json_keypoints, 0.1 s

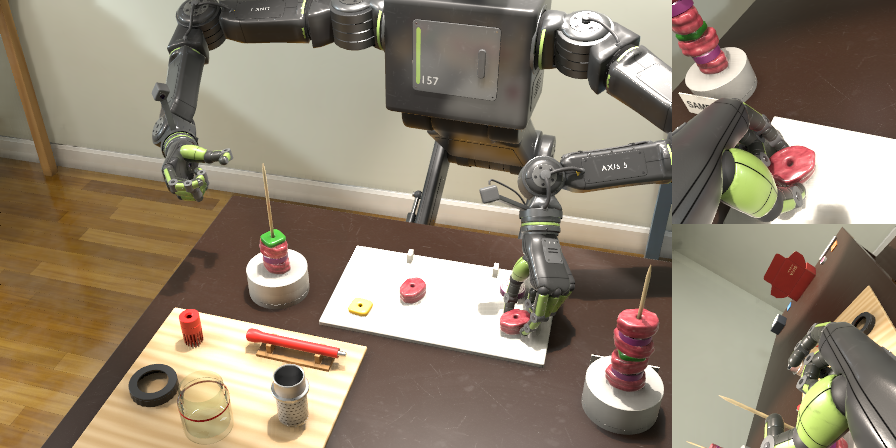R 511 -285 212, 18 98 13, 98 -17 -6, 34, tips 16 13 109, 15 81 110, 7 43 74, -10 40 66, -21 39 60. L 495 221 29, 25 -27 -93, -73 -68 0, 20, tips 15 -22 124, 15 -71 125, 7 -44 71, -10 -40 63, -21 -39 57. Base. Camera 1466 360 917, -74 -34 -59, -38 92 -5
{"right": {"points": [489.3, -401.7, 196.1, 484.4, -280.0, 213.2, 537.2, -289.3, 210.1], "thumb": [15.7, 13.3, 109.0], "index": [15.4, 80.6, 110.3], "middle": [6.7, 43.5, 74.3], "ring": [-9.5, 40.1, 65.7], "little": [-21.5, 38.7, 59.6]}, "left": {"points": [464.6, 254.2, 140.6, 480.4, 207.7, 29.3, 509.6, 234.9, 29.3], "thumb": [15.0, -22.3, 124.2], "index": [15.4, -70.6, 125.4], "middle": [6.6, -43.8, 70.5], "ring": [-9.5, -40.1, 62.9], "little": [-20.8, -39.4, 56.9]}, "base": [0.0, 0.0, 0.000]}

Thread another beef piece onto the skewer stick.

{"right": {"points": [489.3, -401.8, 196.1, 484.4, -280.1, 213.2, 537.2, -289.4, 210.2], "thumb": [15.7, 13.8, 109.6], "index": [15.9, 80.3, 110.3], "middle": [6.7, 43.5, 73.6], "ring": [-9.7, 40.3, 65.1], "little": [-21.1, 38.8, 59.0]}, "left": {"points": [468.5, 252.5, 172.4, 486.9, 209.8, 61.1, 506.0, 225.2, 61.1], "thumb": [16.0, -37.0, 121.1], "index": [17.2, -57.0, 122.3], "middle": [6.6, -43.8, 68.2], "ring": [-9.6, -40.2, 60.6], "little": [-20.4, -39.3, 55.0]}, "base": [0.0, 0.1, 0.000]}
